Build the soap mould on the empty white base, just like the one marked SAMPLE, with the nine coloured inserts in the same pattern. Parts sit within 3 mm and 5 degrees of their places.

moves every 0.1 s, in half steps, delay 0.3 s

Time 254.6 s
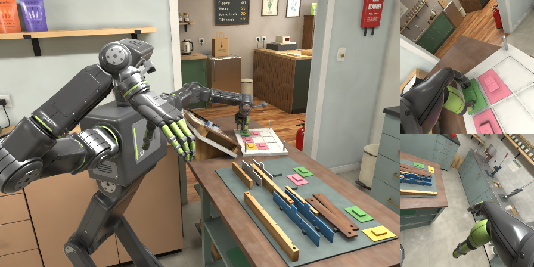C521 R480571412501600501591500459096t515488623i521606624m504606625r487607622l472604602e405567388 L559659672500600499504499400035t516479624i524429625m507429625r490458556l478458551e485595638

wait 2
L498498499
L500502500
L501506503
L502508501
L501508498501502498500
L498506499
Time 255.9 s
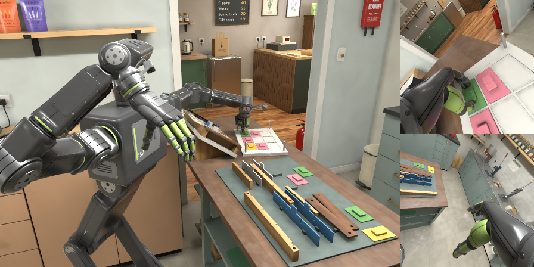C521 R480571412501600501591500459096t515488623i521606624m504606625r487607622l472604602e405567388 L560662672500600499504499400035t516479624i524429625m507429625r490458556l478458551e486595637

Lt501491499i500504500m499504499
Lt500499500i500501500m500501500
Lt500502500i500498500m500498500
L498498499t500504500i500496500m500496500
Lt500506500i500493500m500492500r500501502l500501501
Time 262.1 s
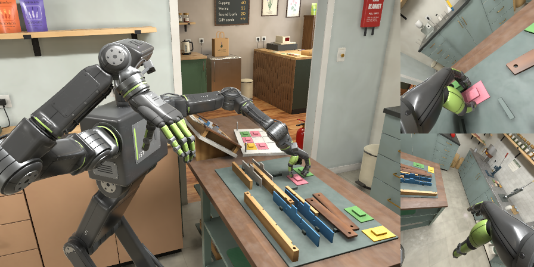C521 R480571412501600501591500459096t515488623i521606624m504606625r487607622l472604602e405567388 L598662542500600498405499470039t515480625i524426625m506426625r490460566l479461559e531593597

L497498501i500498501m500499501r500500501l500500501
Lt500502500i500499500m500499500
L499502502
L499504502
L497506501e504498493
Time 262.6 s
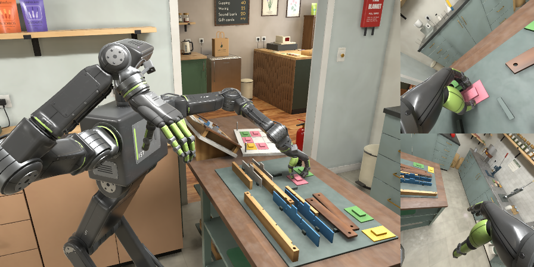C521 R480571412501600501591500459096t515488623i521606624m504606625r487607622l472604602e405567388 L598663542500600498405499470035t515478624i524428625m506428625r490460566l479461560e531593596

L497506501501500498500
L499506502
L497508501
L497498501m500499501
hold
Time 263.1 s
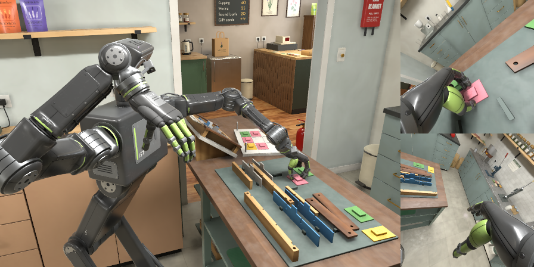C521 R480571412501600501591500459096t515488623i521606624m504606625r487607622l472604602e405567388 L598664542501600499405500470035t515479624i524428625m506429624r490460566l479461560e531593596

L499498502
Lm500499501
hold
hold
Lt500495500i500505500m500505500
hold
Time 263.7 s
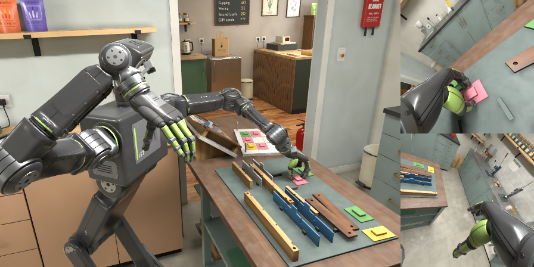C521 R480571412501600501591500459096t515488623i521606624m504606625r487607622l472604602e405567388 L598664542500600499405500470035t515479624i524428625m506428625r490460566l479461560e531593596

Li500505500m500506500
Lt500501500i500505500m500505500
Lt500502500i500505500m500505500
Lt500497500i500501500m500501500
Lt501489498i500501499m500501499r500500498l500500499
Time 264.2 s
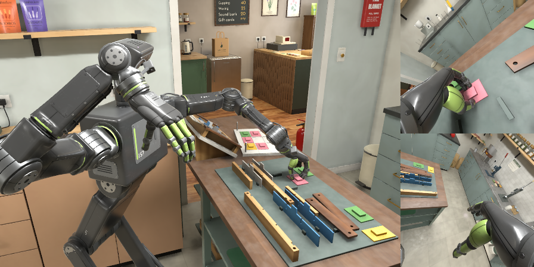C521 R480571412501600501591500459096t515488623i521606624m504606625r487607622l472604602e405567388 L598664542500600499405500470027t515476624i524433625m506433626r490460566l479461560e531593596

Lt501490498m500502498r500500497l500500497
L499496502i499502499r500500497
L499488502t500493499i499503499m500504499r500500497l501499497
L499476502500500500500t500493499i499504499
L499464502t500492498i500505499m500504499r500499497l500499498
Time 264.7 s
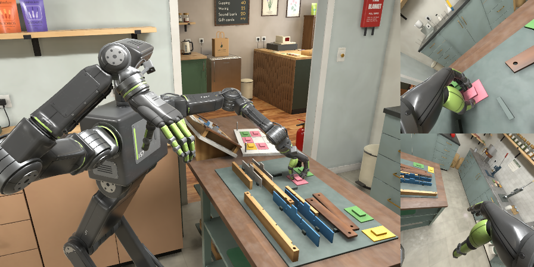C521 R480571412501600501591500459096t515488623i521606624m504606625r487607622l472604602e405567388 L598664542500600499405500470023t516473624i524435625m506435625r490460564l478461558e531593596

L498462499t500490497i500506499m500505498l500499498
L498468499t500489497m500506498r500499498
L497480501t501488497i499506499m499507498r500499498l500499498
L499490502t501487497r500499498
hold
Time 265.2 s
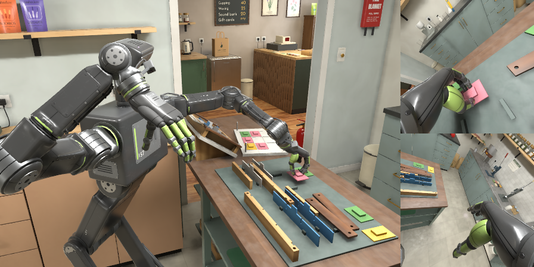C521 R480571412501600501591500459096t515488623i521606624m504606625r487607622l472604602e405567388 L598657542500600499405500470022t515473624i524436625m507436625r490459560l479459554e530590597

Li499507498r500499498l500500498
hold
hold
L498484503
L498468511
L496454536500502500500
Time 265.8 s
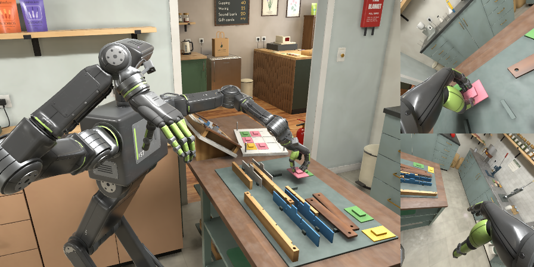C521 R480571412501600501591500459096t515488623i521606624m504606625r487607622l472604602e405567388 L598655542500600499405500470021t515472624i524436625m506436625r490457557l478458551e530590597

L492448562500504500500
L491454585500506500500e461488563
L491468600500508500500e453494567
L491480607500508500500e445502569
L490488609499508502500e445506562
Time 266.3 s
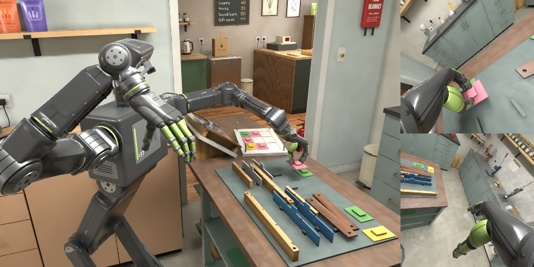C521 R480571412501600501591500459096t515488623i521606624m504606625r487607622l472604602e405567388 L597645552500600499404500472021t515473624i524436625m506436625r490457556l478458551e524587608

L490490609499508502500
L490494609500506500500
L491496607501506498500
L491498607500508500500
L490498609500508500500
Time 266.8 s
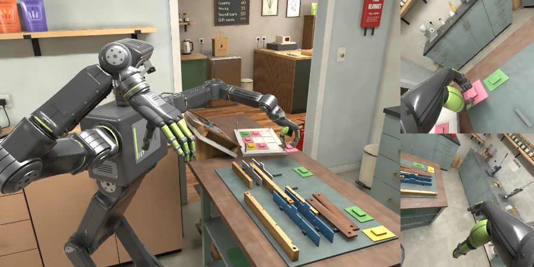C521 R480571412501600501591500459096t515488623i521606624m504606625r487607622l472604602e405567388 L595641581500600499402499480021t515473624i524436625m506436625r490457556l478458551e508589625

L489498608500508500500
L489498608500508500500
L490500606501508498500
L490506606501508498500
L490512606500508500500
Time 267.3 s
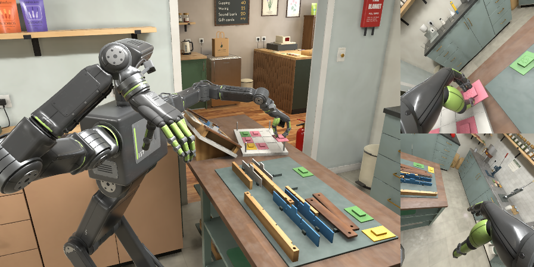C521 R480571412501600501591500459096t515488623i521606624m504606625r487607622l472604602e405567388 L593642611500600498401500487021t515473624i524436625m506436625r490457556l478458551e495592633

L490522602502508501500
L490534594503506499500
L492550577501506498500
L494560556500506500500
L496550531
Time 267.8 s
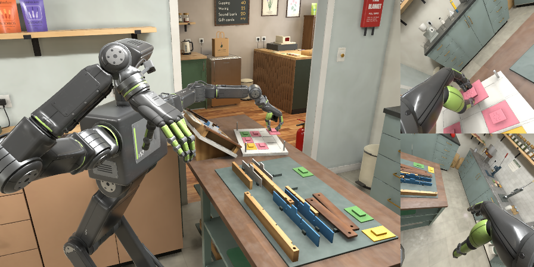C521 R480571412501600501591500459096t515488623i521606624m504606625r487607622l472604602e405567388 L591646640500600499400500494021t515473624i524436625m506436625r490457556l478458551e492593635

L497532512
L497514501
hold
hold
hold
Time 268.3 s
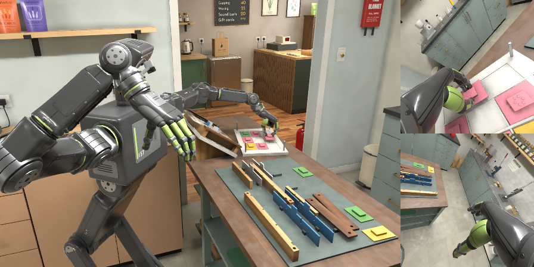C521 R480571412501600501591500459096t515488623i521606624m504606625r487607622l472604602e405567388 L591659651500600499400500497021t515473624i524436625m506436625r490457556l478458551e496594633

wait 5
L498496496
hold
hold
L497496498
hold
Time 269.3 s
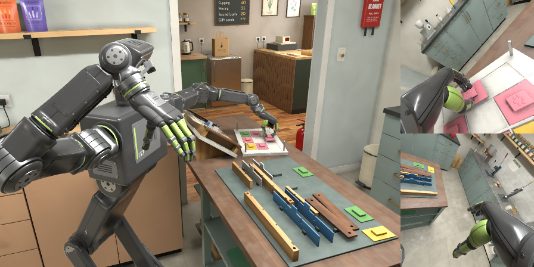C521 R480571412501600501591500459096t515488623i521606624m504606625r487607622l472604602e405567388 L591659651500600499400500497021t515473624i524436625m506436625r490457556l478458551e496594633

hold
L499500497
L499502497
L499504497501502498500
L498506499
L498506499
L498504499
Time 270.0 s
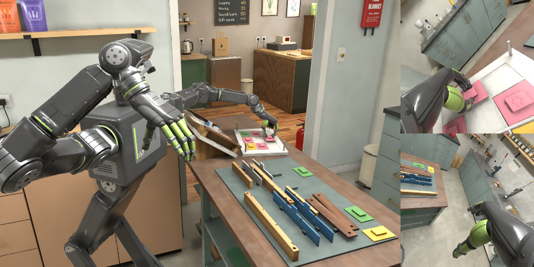C521 R480571412501600501591500459096t515488623i521606624m504606625r487607622l472604602e405567388 L591660650500600499400500497021t515473624i524436625m506436625r490457556l478458551e496594633

hold
hold
L497498498t501490498i499505499m500505498
Lt500497499i500502499m500502499
Lt500501500i500499500m500499500
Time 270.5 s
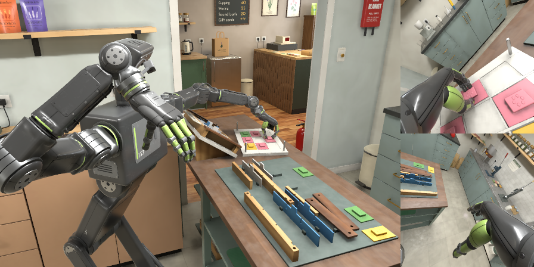C521 R480571412501600501591500459096t515488623i521606624m504606625r487607622l472604602e405567388 L591662650501600499400501498023t515473624i524436625m506436625r490457556l478458551e496594633

Lt500503500i500497500m500497500
Lt500505500i500495500m500495500
Lt500506500i500492500m500492500r500501502l500501504
Lt500503500m500495500r500502507l500501503
Li500497500r500502506l501502506
Lr500501503l500500503
Li500501500r500500502l500500503
Lr500500502l500500502
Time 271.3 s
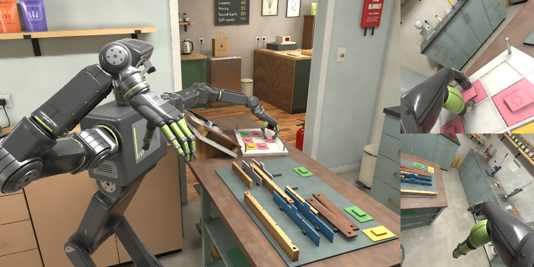C521 R480571412501600501591500459096t515488623i521606624m504606625r487607622l472604602e405567388 L591662650501600499400501498036t515479624i524427625m506428625r490459561l478460554e496594633

hold
Lr500500502
L498494499i500499500m500499500l501500501
L498484499
L498468492500498500500
L502450475l500501501
L507436454500496500500t500501500
